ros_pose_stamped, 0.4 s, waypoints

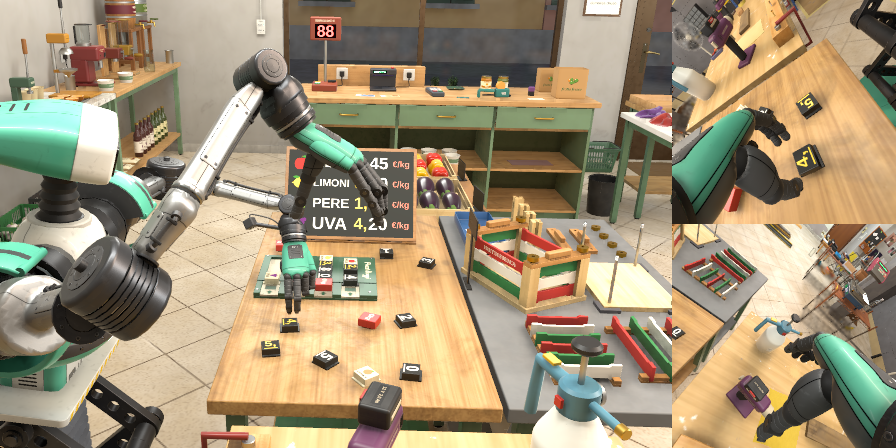R 516 -153 462, 0 0 -100, 100 0 0, 96, tips 15 -12 123, 21 106 124, 4 106 125, -13 107 122, -28 104 102. L 409 333 68, 1 0 -100, -18 98 0, 53, tips 15 -13 124, 24 -81 125, 7 -81 126, -10 -40 66, -22 -39 59. Base. Camera 524 -1048 775, -1 94 -35, 100 2 2
right_pose: {position: {x: 0.5157, y: -0.1533, z: 0.4615}, orientation: {x: -0.707, y: -0.707, z: 0.001, w: 0.001}}
right_gripper: {position: 0.0960}
right_thumb: {thumb_x: 0.0149, thumb_y: -0.0120, thumb_z: 0.1231}
right_index: {index_x: 0.0211, index_y: 0.1056, index_z: 0.1242}
right_middle: {middle_x: 0.0039, middle_y: 0.1063, middle_z: 0.1253}
right_ring: {ring_x: -0.0125, ring_y: 0.1067, ring_z: 0.1216}
right_little: {little_x: -0.0282, little_y: 0.1044, little_z: 0.1022}
left_pose: {position: {x: 0.4093, y: 0.3325, z: 0.0684}, orientation: {x: -0.092, y: 0.996, z: -0.001, w: 0.007}}
left_gripper: {position: 0.0528}
left_thumb: {thumb_x: 0.0150, thumb_y: -0.0129, thumb_z: 0.1243}
left_index: {index_x: 0.0240, index_y: -0.0806, index_z: 0.1253}
left_middle: {middle_x: 0.0066, middle_y: -0.0809, middle_z: 0.1256}
left_ring: {ring_x: -0.0097, ring_y: -0.0404, ring_z: 0.0663}
left_little: {little_x: -0.0216, little_y: -0.0391, little_z: 0.0595}
base: {forward: 0.0000, left: 0.0000, turn_left: 0.000}

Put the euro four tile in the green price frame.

right_pose: {position: {x: 0.5155, y: -0.1533, z: 0.4618}, orientation: {x: -0.707, y: -0.707, z: 0.000, w: 0.000}}
left_pose: {position: {x: 0.4059, y: 0.3248, z: 0.0631}, orientation: {x: -0.061, y: 0.998, z: -0.001, w: 0.007}}
left_gripper: {position: 0.0532}
left_thumb: {thumb_x: 0.0152, thumb_y: -0.0135, thumb_z: 0.1243}
left_index: {index_x: 0.0240, index_y: -0.0808, index_z: 0.1253}
left_middle: {middle_x: 0.0066, middle_y: -0.0811, middle_z: 0.1256}
left_ring: {ring_x: -0.0097, ring_y: -0.0405, ring_z: 0.0663}
left_little: {little_x: -0.0215, little_y: -0.0391, little_z: 0.0595}
base: {forward: 0.0003, left: -0.0003, turn_left: 0.001}
